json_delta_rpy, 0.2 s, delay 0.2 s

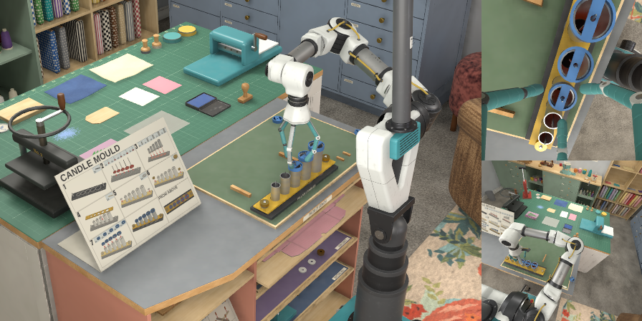R 323 76 989, -2 1 -100, -98 19 2, 59, tips 0 -36 199, 31 18 199, -31 19 199. Base. Camera -804 1681 2275, 54 -64 -55, -76 -65 1

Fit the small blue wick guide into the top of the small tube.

{"arm": {"position": {"x": 3.5, "y": -44.8, "z": 4.1}, "rotation": {"roll": 1.7, "pitch": 0.0, "yaw": 4.5}, "grip": 0.36}}
